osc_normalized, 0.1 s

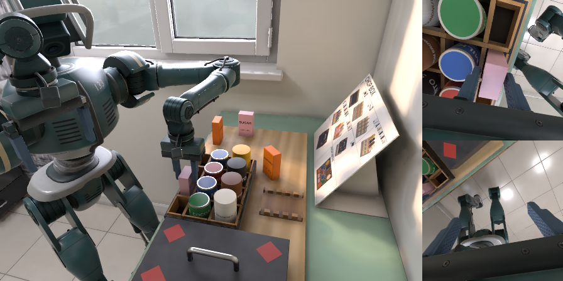R 314 -161 342, 0 0 -100, 0 -100 0, 110. L 356 117 107, 1 -1 -100, -93 -36 -1, 40. Base. Camera 832 -353 638, -53 66 -53, 80 60 -5

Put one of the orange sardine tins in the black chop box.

[0.000, 0.000, 0.000, 0.000, 0.000, 0.000, -1.00, 0.000, 0.000, 0.045, 0.000, 0.000, 0.000, 0.19, 0.000, 0.000, 0.000]
